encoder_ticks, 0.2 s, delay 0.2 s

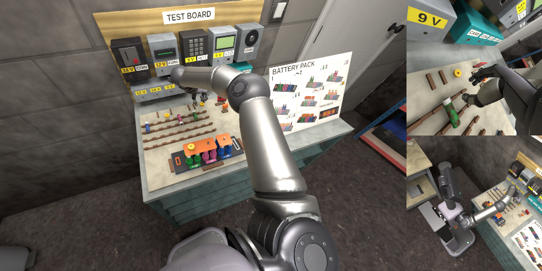R joints 114 20 38 58 96 76 -76, 637 -257 923, -1 0 -100, 29 -96 0, 29, tips 12 19 104, 20 60 105, 6 60 106, -8 33 55. Torso joints 719. Base. Head -25 52. Camera 119 -33 1384, 56 -26 -79, -42 -91 0
3345,2280,2481,2712,3139,2912,1180,29,12,19,104,20,60,105,6,60,106,-8,33,55,719,0,0,2048,1763,2640

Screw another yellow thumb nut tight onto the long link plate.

3270,2306,2506,2593,3110,2756,936,29,12,19,104,20,60,105,6,59,106,-8,34,55,719,0,0,2048,1763,2640
